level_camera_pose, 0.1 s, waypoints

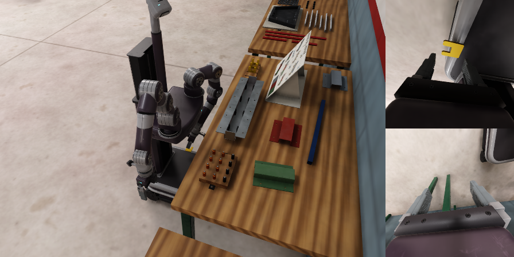R -229 1087 762, 0 100 -1, 36 1 93, 94. L -60 1549 1496, -29 95 9, -31 -1 -95, 66. Base. Camera 1855, -2 68 73, 100 2 0
R443772441500600499536501593094 L485887624471595509469499405066 B500500500

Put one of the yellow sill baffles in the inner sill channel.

R443772441500600500536500593094 L483887627458591506485500401066
